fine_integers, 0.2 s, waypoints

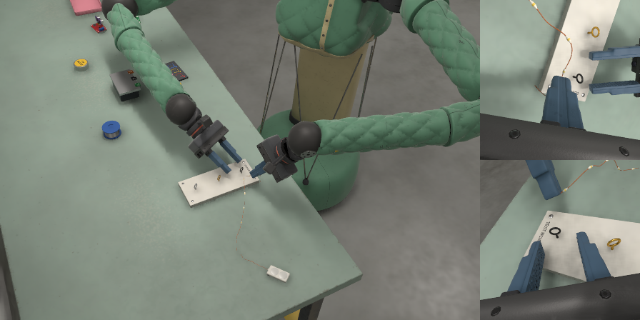R 790 47 834, 9 86 -50, 99 -11 0, 40. L 799 128 853, 11 -56 -82, -38 -79 48, 0. Camera 1602 509 1876, -59 -32 -74, -50 87 3
78958,4679,83404,-16829,-15099,-9720,4005,79916,12754,85342,25208,-4587,2930,0

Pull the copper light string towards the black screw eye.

78937,4664,83391,-16827,-15104,-9719,4005,81638,15151,84940,29608,769,2888,0
